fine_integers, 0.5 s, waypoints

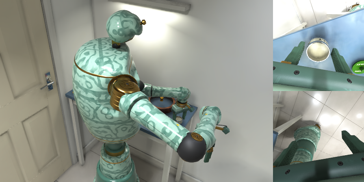R 386 -277 224, 0 0 -100, 0 -100 0, 110. L 445 160 36, 0 0 -100, -96 -29 -1, 66. Base. Camera -61 -974 1051, 15 82 -55, 99 -17 3
38602,-27735,22372,-31414,-1,12,11000,44461,16019,3649,-25191,18686,-27,6635,0,0,0

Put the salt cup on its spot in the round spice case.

38573,-27717,22385,-31415,-2,7,11000,44266,16161,4835,-25113,18798,-9,4251,9,-11,-4
